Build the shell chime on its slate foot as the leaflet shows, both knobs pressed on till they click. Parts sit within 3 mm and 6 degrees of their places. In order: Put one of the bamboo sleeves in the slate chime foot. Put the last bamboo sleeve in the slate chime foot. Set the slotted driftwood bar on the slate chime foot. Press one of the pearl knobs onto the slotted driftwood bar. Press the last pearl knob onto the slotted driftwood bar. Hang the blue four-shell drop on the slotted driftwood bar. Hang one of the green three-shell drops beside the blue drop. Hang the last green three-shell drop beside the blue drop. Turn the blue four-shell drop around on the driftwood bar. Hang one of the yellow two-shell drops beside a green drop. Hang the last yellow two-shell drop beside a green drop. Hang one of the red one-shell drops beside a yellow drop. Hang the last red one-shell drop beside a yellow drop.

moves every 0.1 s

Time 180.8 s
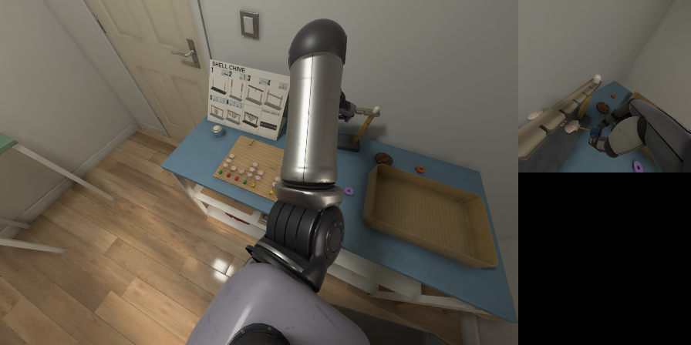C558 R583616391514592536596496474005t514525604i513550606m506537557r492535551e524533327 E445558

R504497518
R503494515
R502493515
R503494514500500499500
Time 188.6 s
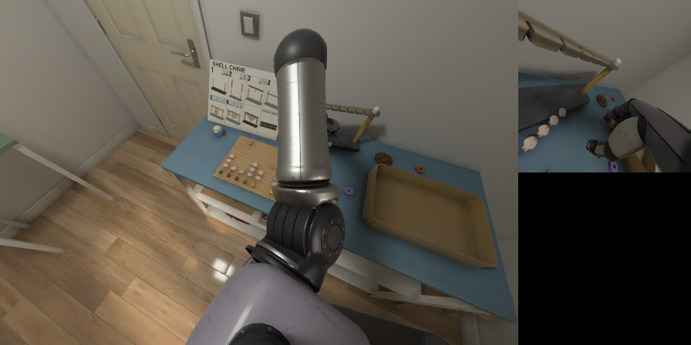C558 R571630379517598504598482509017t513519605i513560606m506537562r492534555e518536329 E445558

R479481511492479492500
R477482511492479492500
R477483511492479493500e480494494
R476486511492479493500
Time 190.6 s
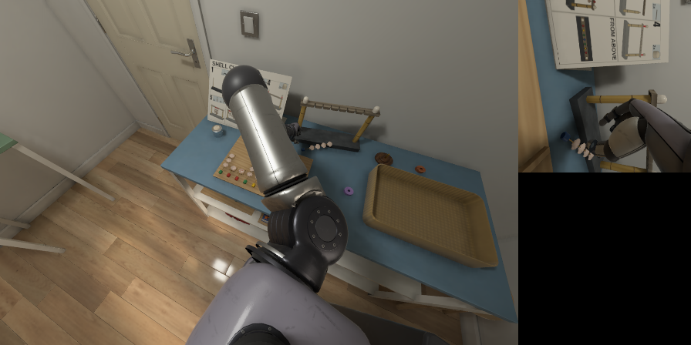C558 R545647388557582506511485598017t513519605i513560606m506537562r492534555e493550330 E445558

R502528498492479493500
R507526499492479493500
R510523501493480494500
R510515501495485496500
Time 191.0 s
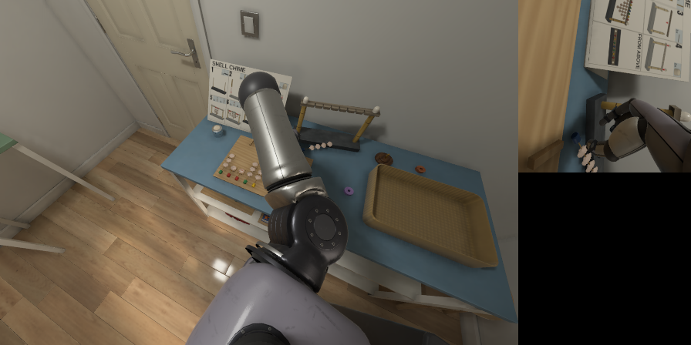C558 R547655388561578512487494599017t513519605i513560606m506537562r492534555e501555334 E445558

hold
hold
hold
hold
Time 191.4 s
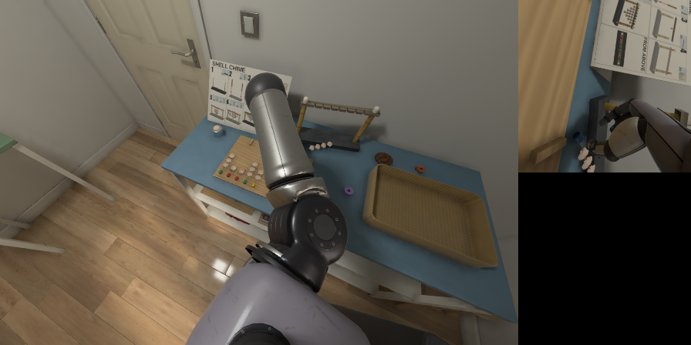C558 R548656389561578514483496598017t513519605i513560606m506537562r492534555e504556335 E445558

hold
R500500499
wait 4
R505507500500500499500
R510514502
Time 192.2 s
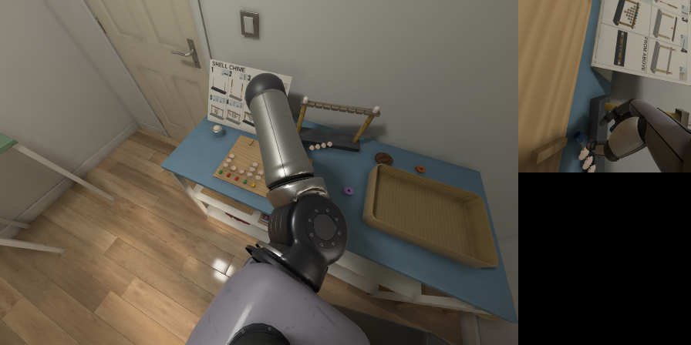C558 R548657389561578514483496598017t513519605i513560606m506537562r492534555e504556335 E445558

R513519503
R513518502
R511515501
R509513501
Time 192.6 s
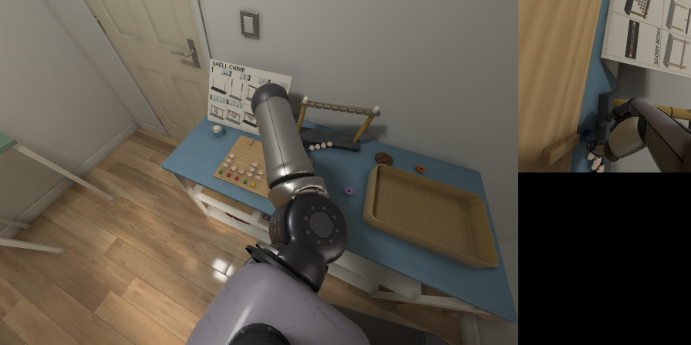C558 R553663390562577514483496598017t513519605i513560606m506537562r492534555e507563336 E445558

R508511501
R507510501
R505507500
hold
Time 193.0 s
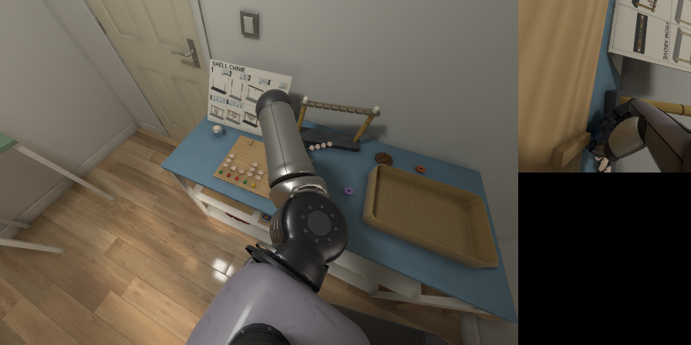C558 R555667390562577514483496598017t513519605i513560606m506537562r492534555e510567337 E445558

hold
hold
Rt500505500i500493500
hold
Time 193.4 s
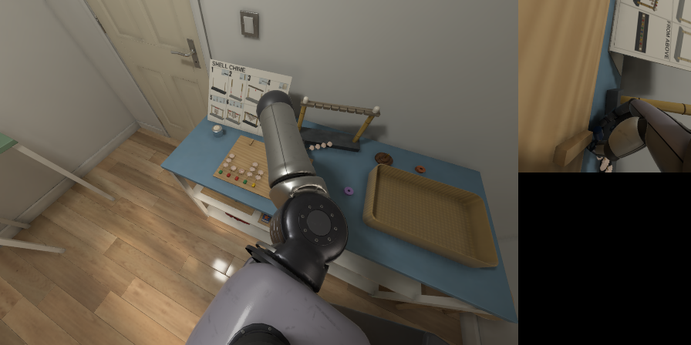C558 R555667390562577514483496598013t512520605i513557606m506537562r492534555e510567337 E445558

Rt500505500i500492499
Rt500505500i500492500
Rt500505500i500493500
Rt500505500i501494500
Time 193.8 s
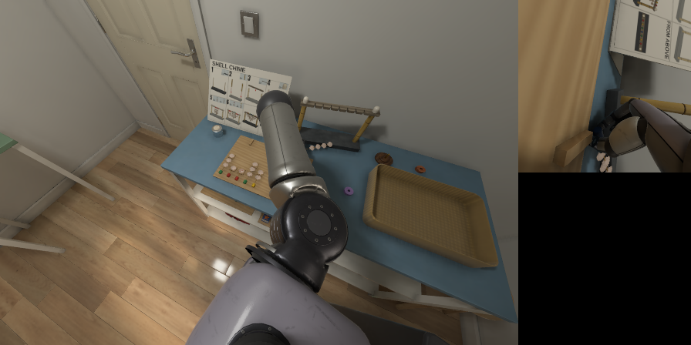C558 R555667390562577514483496598006t512525605i513550607m506537562r492534555e510567337 E445558

Rt501504499i501495498
Rt501505498i501495497m500500498r500500498
Rm500500497
Rr500500497
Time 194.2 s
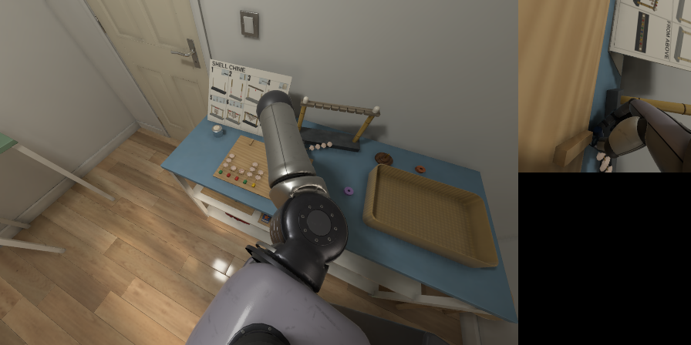C558 R555667390562578514483496598005t513525604i513549605m506537560r492534554e510567337 E445558

Rt500504499m500500498
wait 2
R499491500m500500499r500501499
R499482500
R499475499
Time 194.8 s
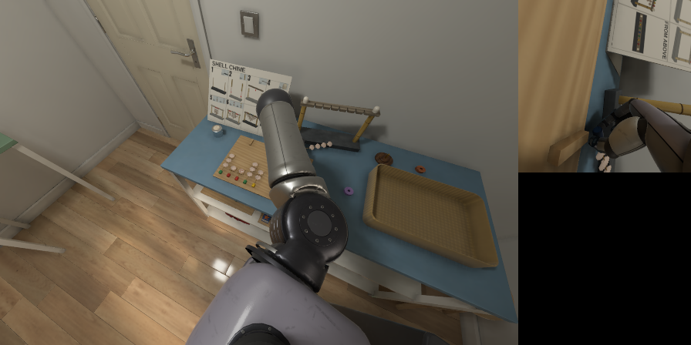C558 R555665390562578514483496598006t513525604i513549605m506537558r492535551e510565337 E445558

R500475498500501500500
R501481499
hold
hold
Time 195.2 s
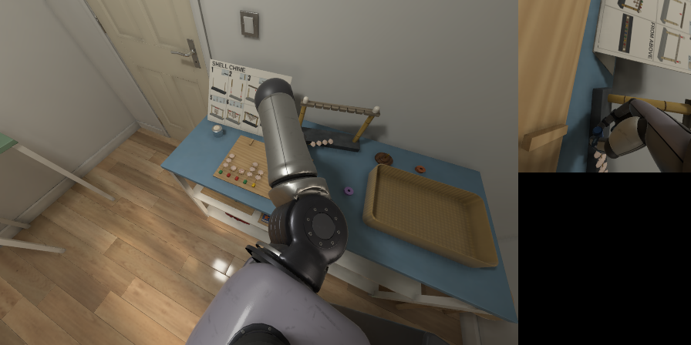C558 R555659390562578514483496599006t512525604i513549605m506537558r492535551e509559336 E445558

hold
R499499499
hold
hold
hold
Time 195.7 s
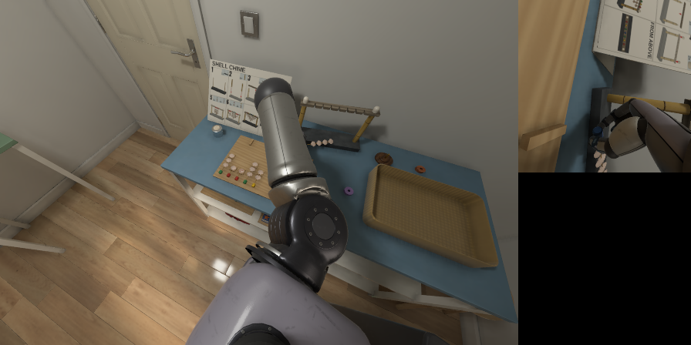C558 R555659390562578513483496599006t512525604i513549605m506537558r492535551e509559336 E445558

hold
hold
R500480499
R499460499
R499444499
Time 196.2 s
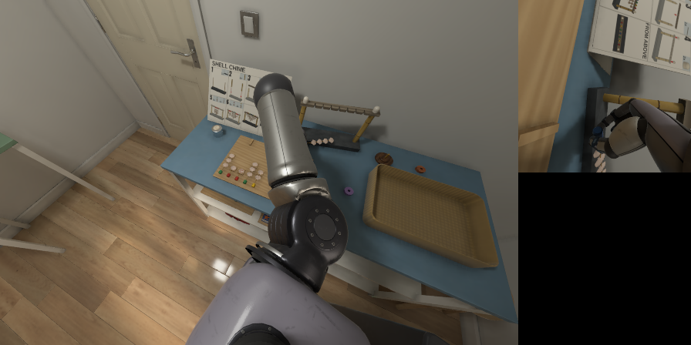C558 R555654390562578514483496599006t512525604i513549605m506537558r492535551e508555335 E445558

R500439498
R501439499
R501439499
R501439499
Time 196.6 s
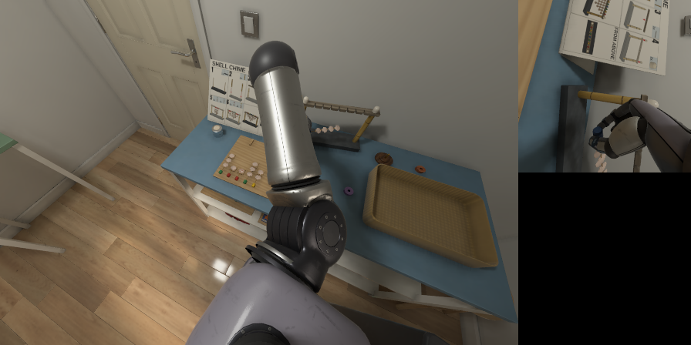C558 R555634390561578514483496598006t512525604i513549605m506537558r492535551e507538329 E445558

R500442499
R500458499
R500477499
hold
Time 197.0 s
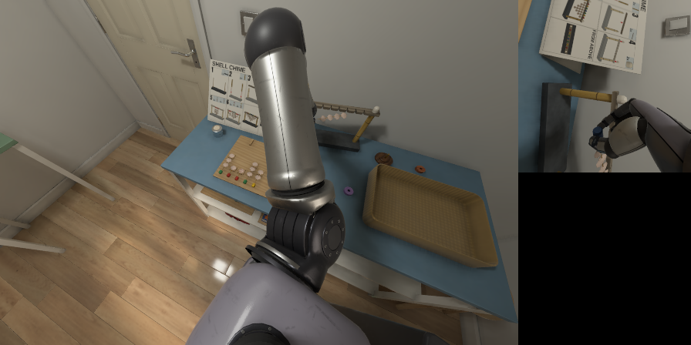C558 R555619391562578514483496598006t512525604i513549605m506537558r492535551e506528323 E445558

hold
hold
hold
hold
R501499499500502502500
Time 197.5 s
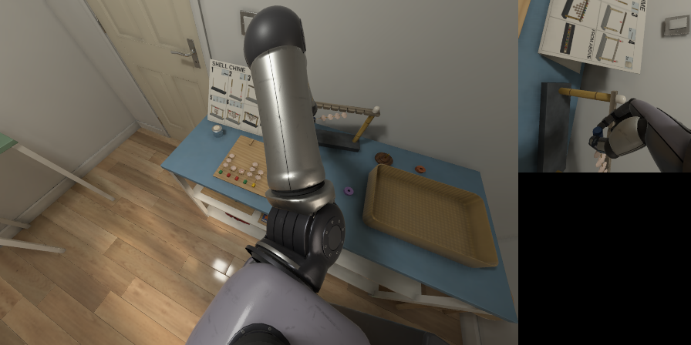C558 R555619390562578513483496599006t512525604i513549605m506537558r492535551e506527322 E445558

R504498500500506505500
R508497501499511509500e505500502
R512496501499517514500e508500502
R515495501500522519500e515499502
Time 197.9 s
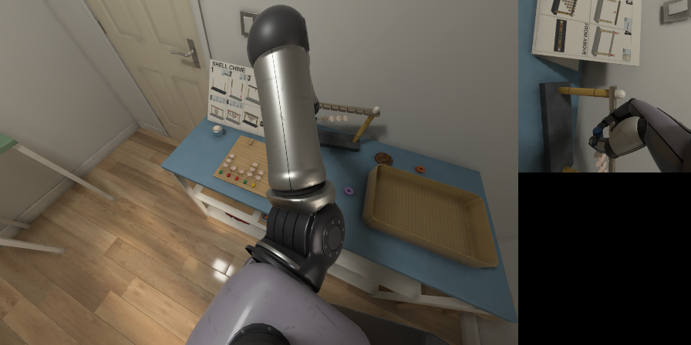C558 R557619391556583507494496600006t512525604i513549605m506537558r492535551e507527323 E445558

R518494502502527525500e527496501
R520493502505531530500
R523493501508534534500
R523494501513536537500e557492491
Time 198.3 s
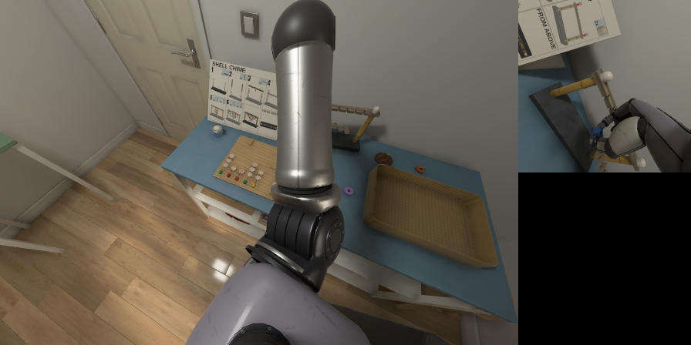C558 R563617391527596497529495596006t512525604i513549605m506537558r492535551e518525322 E445558

R523494500518537538500e559493487
R523495500523538537500e555496484
R523495499527538534500e544499486
R523496498530537530500e529501491
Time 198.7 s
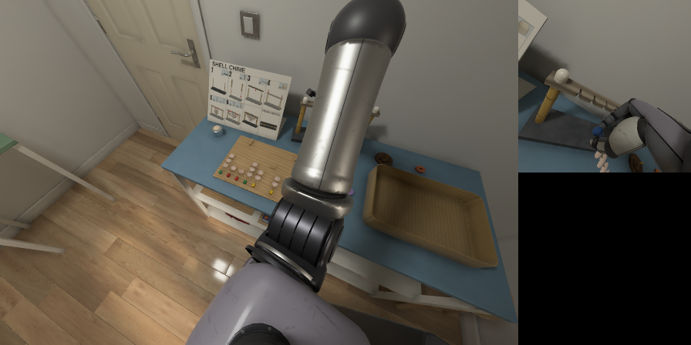C558 R569616392487598518569496573006t512525604i513549605m506537558r492535551e536523317 E445558

R522496498531534526500e513503498
R522496497531532522500e498507507
R522496496529529517500e487510514
R521496495526526513500t501505499i500497500e481513517
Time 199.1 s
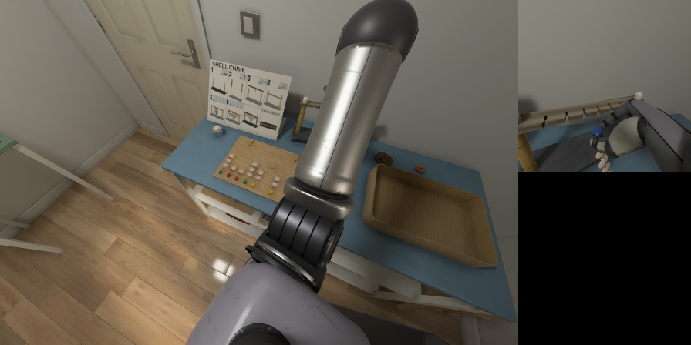C558 R577614393477579556591497541006t512525604i513549605m506537558r492535551e538525318 E445558

R518497495521521508500e480514517
R514498495516516505500e483513515
R510498496511511503500i501495499e488510511
R506499497e493507507
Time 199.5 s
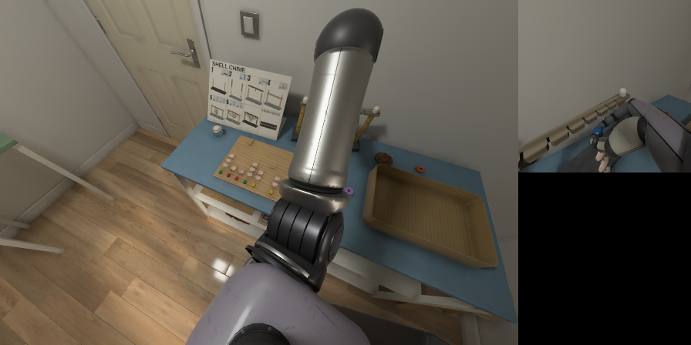C558 R583613392485564575598499521005t513525604i513550606m506537558r492535551e532529323 E445558

hold
R501499499501501500500
hold
hold
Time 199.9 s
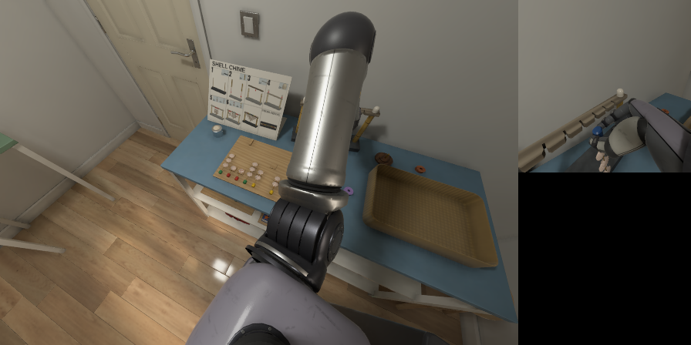C558 R584613392487562577598499518005t513525604i513550606m506537558r492535551e531529324 E445558

R500500506503502499500
R501500512506504498500
R502501517508505498500
R502501519508505498500
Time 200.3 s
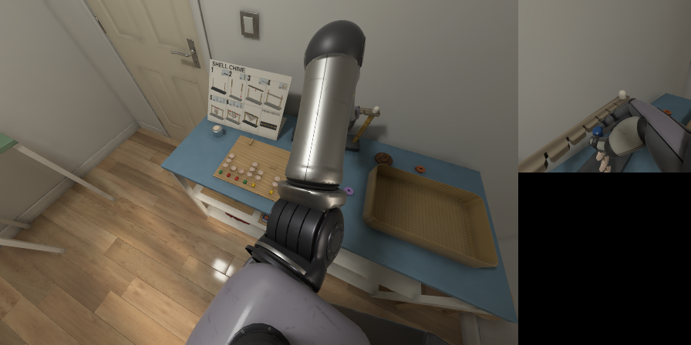C558 R585613396491557581599496514005t513525604i513550606m506537558r492535551e530532326 E445558

R502501518506504498500
R503500515504503499500
R503499514
R502499513
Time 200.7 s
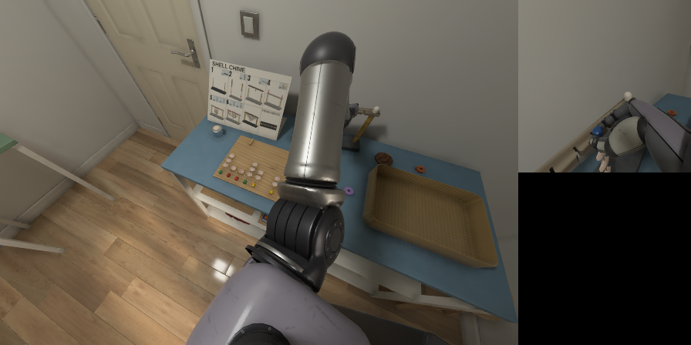C558 R586613402494554584599495511005t513525604i513550606m506537558r492535551e529537328 E445558

R502499512
R502499512
R502501510
R501502507
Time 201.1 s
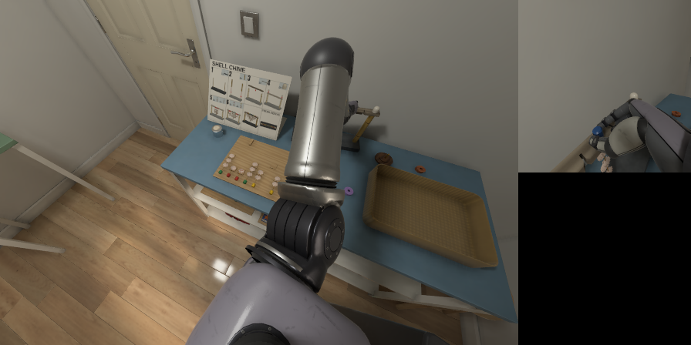C558 R587614406494554584599494511005t513525604i513550606m506537558r492535551e530539329 E445558

hold
hold
hold
hold
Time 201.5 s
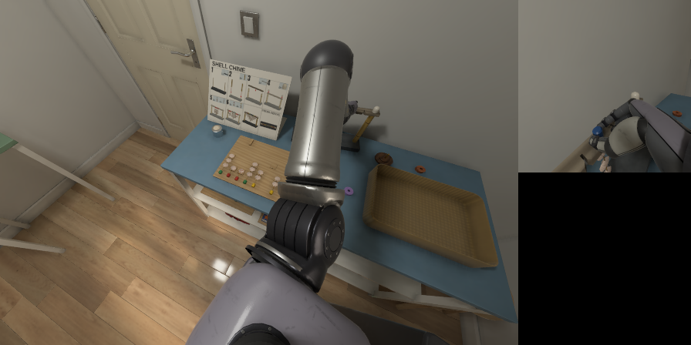C558 R587614406494554584599494511005t513525604i513550606m506537558r492535551e530540330 E445558

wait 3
Rt500502499i500497499
Rt499500500i500499500
Rt500499500i500502500
Rt500497500i500503500
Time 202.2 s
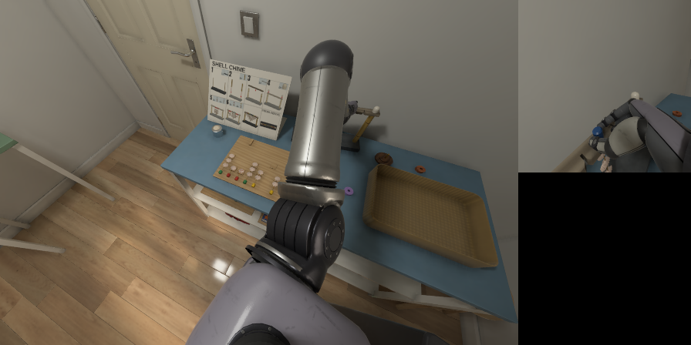C558 R587614406494554584599494511007t512524604i513551606m506537558r492535551e530540330 E445558

Rt501496500i500504500
Rt500495500i499507500m500500501r500500501
Rt500499500i499505499m500500502r500499503
Rt500501500
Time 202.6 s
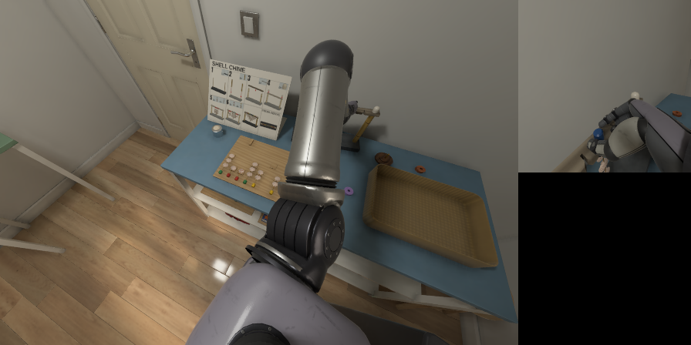C558 R587614406494554584599494511014t512520604i513557606m506537559r492534553e530540330 E445558

Ri500500499m499500502r500499503
Rm499500502
R500496496
R500490490m500500502
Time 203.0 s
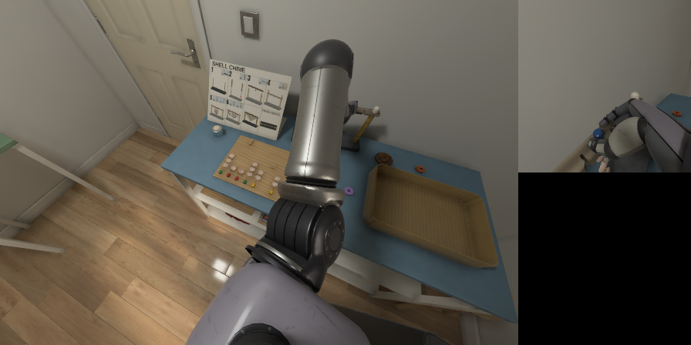C558 R587614406494554584599494511012t513522604i513557605m505537561r492534555e530540330 E445558

R502485479
R504483468
R505487466
R504492476
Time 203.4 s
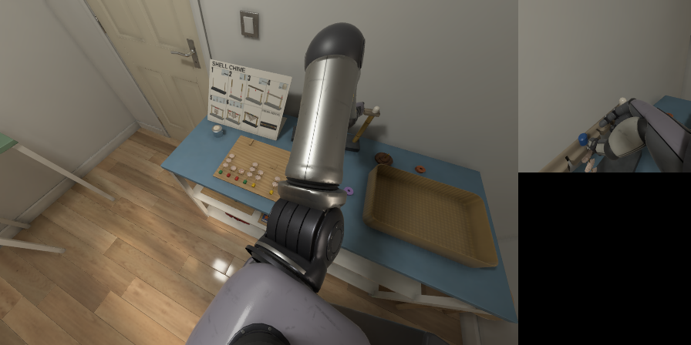C558 R588609397494553584599494510012t513522604i513557605m505536562r492534555e531533326 E445558

hold
hold
hold
hold
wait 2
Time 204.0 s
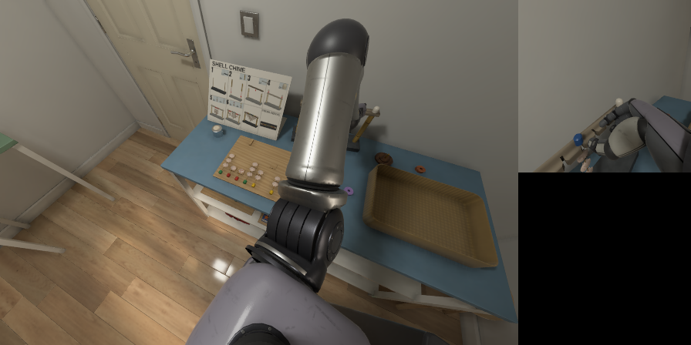C558 R589609395494554584599494511012t513522604i513557605m505536562r492534555e531532325 E445558

hold
R480507490501504500500t500497500i500503500
R461514479501509500500
R446520470501512500500
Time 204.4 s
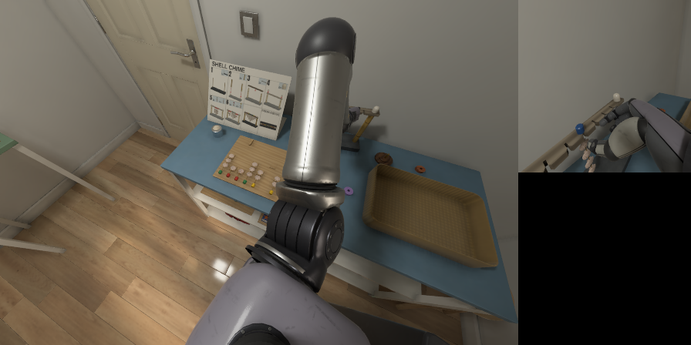C558 R581611392499553585600495505016t513519604i513559605m505537562r492534555e526532326 E445558

R441522466501514500500
R441523465501514500500
R442523465501514500500
R442523465501514500500e452510498
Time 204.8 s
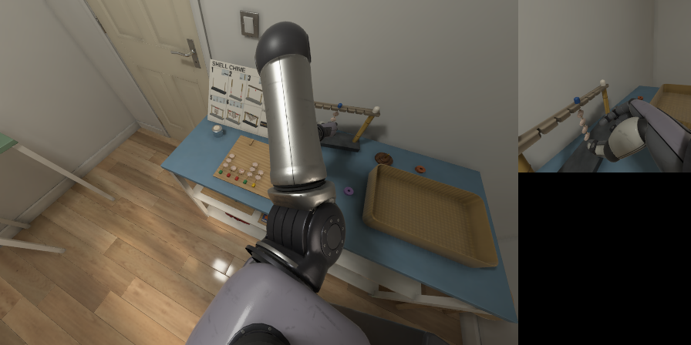C558 R563619381512551585599495489017t512519604i513560605m505537562r492534555e510533327 E445558

R442523466501514501500e456511496
R441523466500514501500
R441523466500514501500
R441522466501514501500
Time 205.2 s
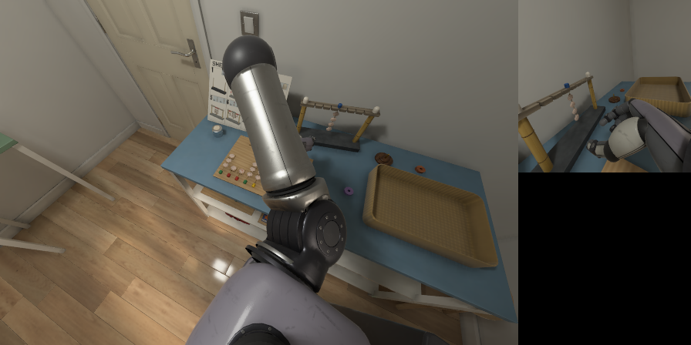C558 R544626370525551582596496473017t512519604i513560605m505537562r492534555e496536325 E445558

R441522466501514501500
R441522466501514501500
R441523466501514501500
R442523467501511500500
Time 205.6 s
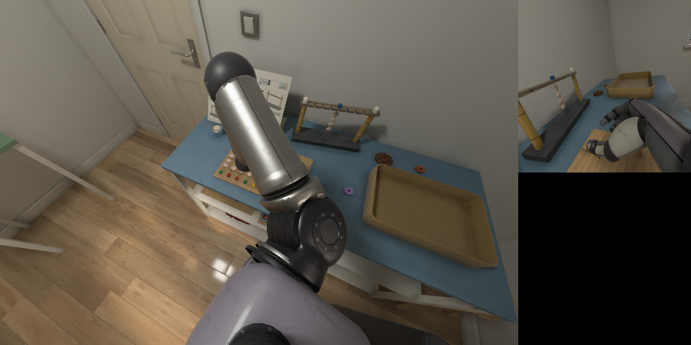C558 R525634359538550578591497458017t512519604i513560605m505537562r492534555e488542324 E445558

R442523467
R443523467500503500500
R443524467
R444525467
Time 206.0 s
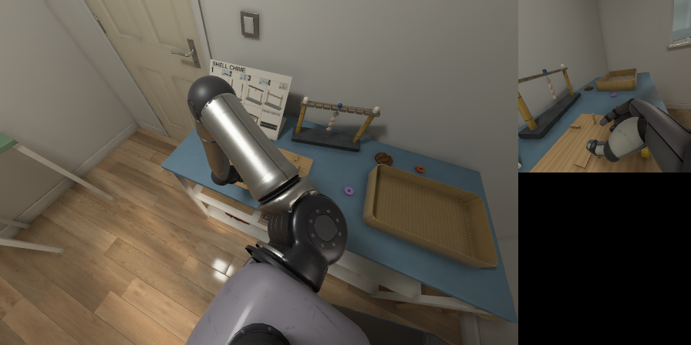C558 R507642348541549577589496455017t512519604i513560605m505537562r492534555e478550322 E445558

R444526467
R445528467500500501500
R447529467
R452530470
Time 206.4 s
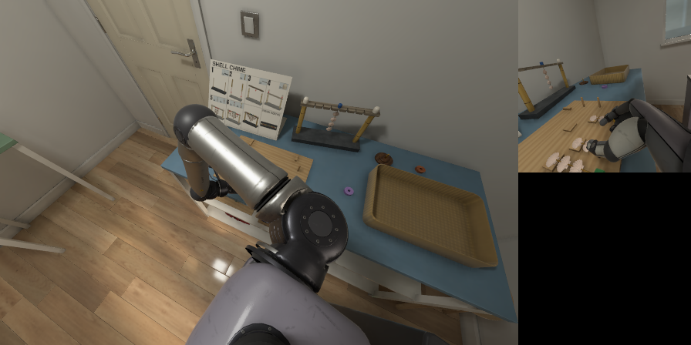C558 R489651338541549577589497454017t512519604i513560605m505537562r492534555e469561316 E445558

R459529474
R473521482
R486511490
R495503496
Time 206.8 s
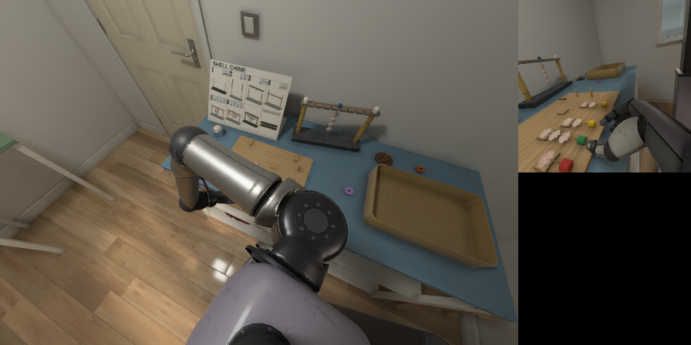C558 R480658332541550577589497454017t512519604i513560605m505537562r492534555e464570311 E445558

hold
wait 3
R501499500
hold
R501499500
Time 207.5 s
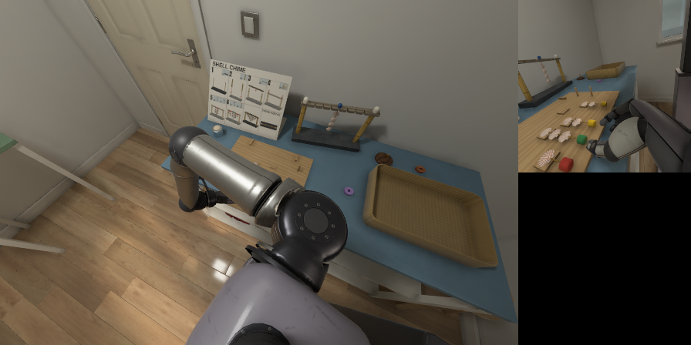C558 R480658332541550577589497455017t512519604i513560605m505537562r492534555e464570311 E445558

hold
hold
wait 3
R505506507
R509513514
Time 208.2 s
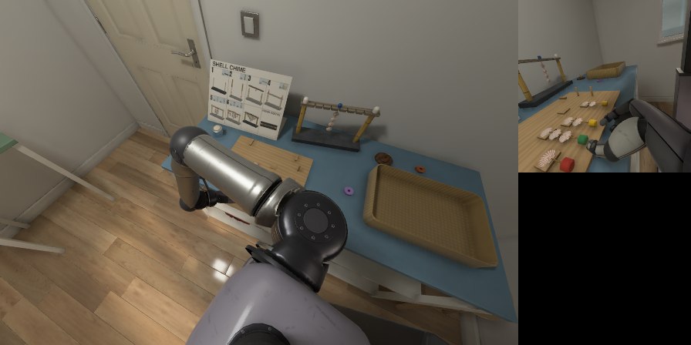C558 R481659334541550577589497454017t512519604i513560605m505537562r492534555e464571312 E445558

R511517518
R510516516
R509513514
R508510512
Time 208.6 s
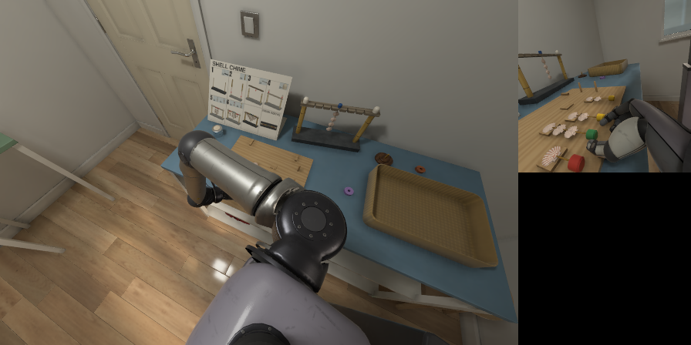C558 R484664339541550577589497454017t512519604i513560605m505537562r492534555e466576313 E445558

R505507508
hold
hold
Rt500505500i500497500
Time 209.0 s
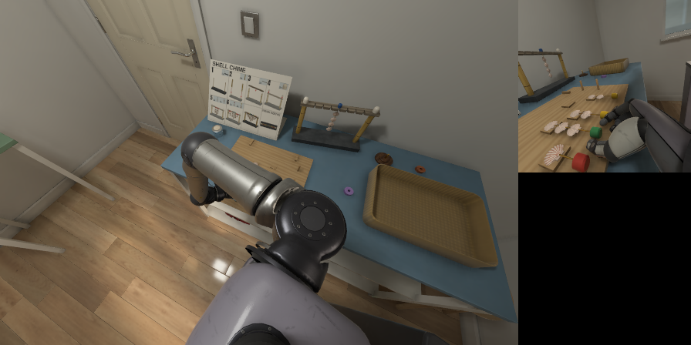C558 R485666341541550577589497455016t513519604i513560605m505537562r492534555e467577314 E445558

Ri500496500
Rt500505500
R500499499t500505500i500496500
Rt499504500i500496500
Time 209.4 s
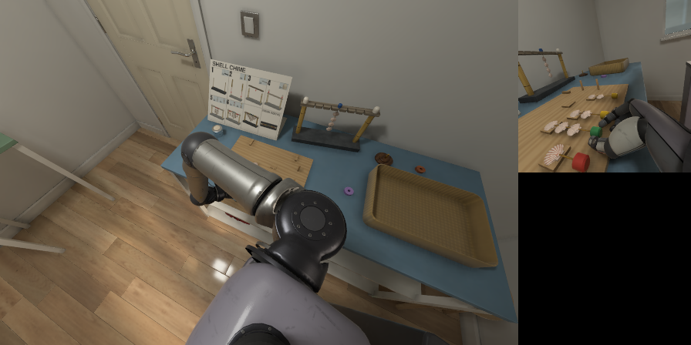C558 R485666341541550577589497455008t513525605i513555605m505537562r492534555e467577314 E445558

Rt499504500i500496500
Rt499504500i500496500
Rt499505500i500495500
Rt500503499i500497499
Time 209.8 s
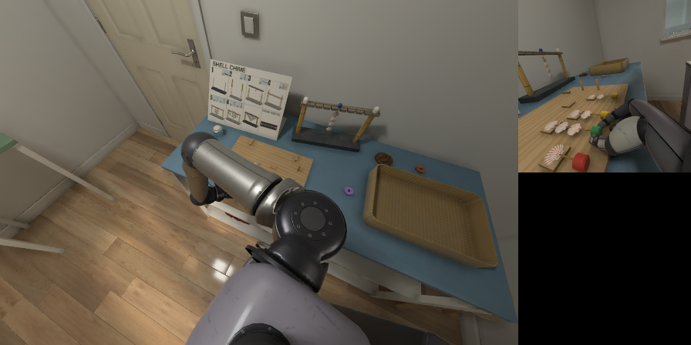C558 R485666341541550577589497455005t513527605i513553606m505537562r492534555e467577314 E445558

Rt500504498i500496498m500500498r500500498
Rt500507498i501493498m500500497
Ri501494499r500500497
Rm500500497
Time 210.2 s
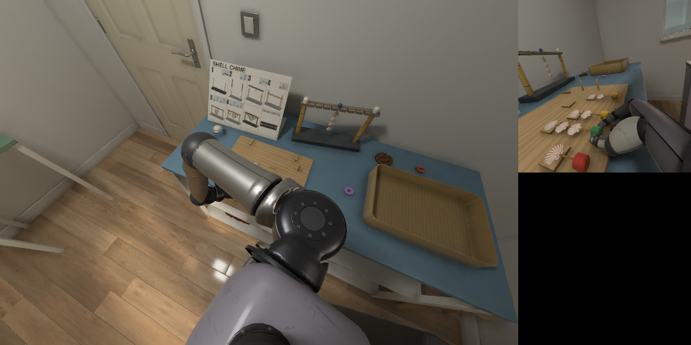C558 R485666341541550577589497455004t513528605i513552606m505537560r492534553e467577314 E445558

hold
Rm500500498r500501499
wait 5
R500500498
hold
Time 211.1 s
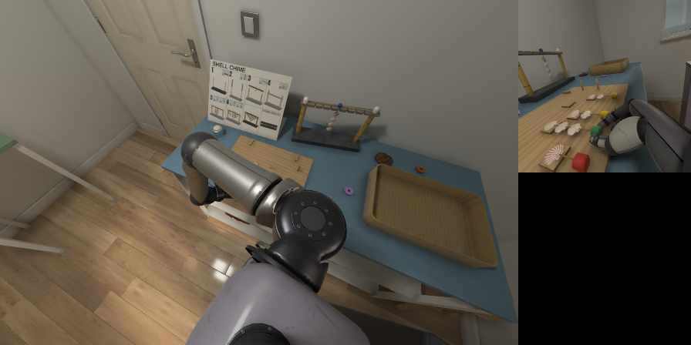C558 R485666341541550577589497455004t513528605i513552606m505537558r492535551e467577314 E445558

hold
R500489499
R500478499
R500465499
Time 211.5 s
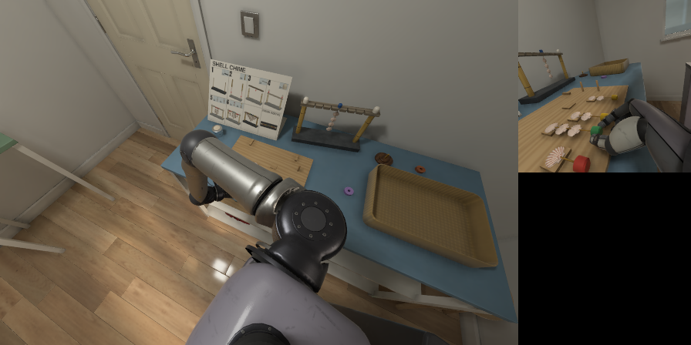C558 R485663341541550577589497455004t513528605i513552606m505537558r492535551e467575314 E445558

R500456499
R500447499
R500440499
R500436499
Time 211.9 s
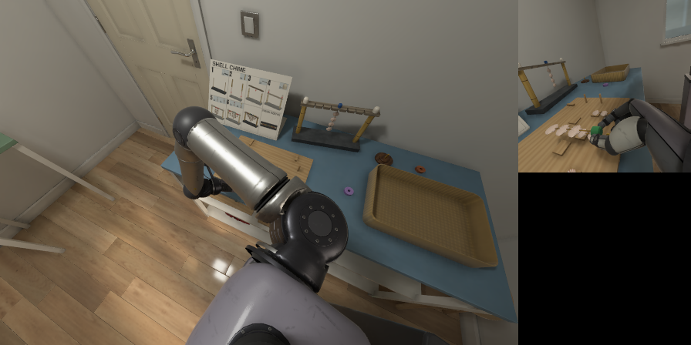C558 R485647341540550577589497455004t513528605i513552606m505537558r492535551e469559316 E445558

R501435499e516442495
R500435499
R500434499
R500434499
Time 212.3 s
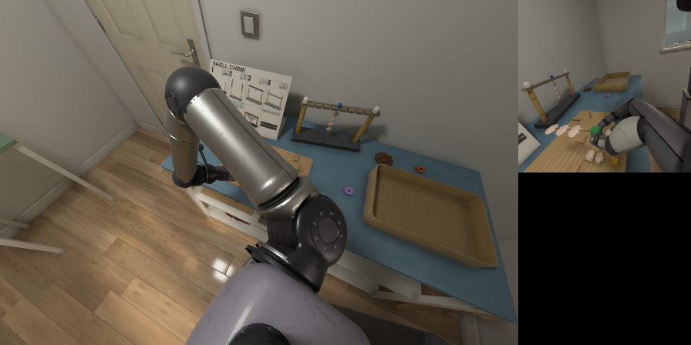C558 R484626341540550577589497455004t513528605i513553606m505537558r492535551e475540314 E445558

R501434499
R501435498
R501438498
R500456498
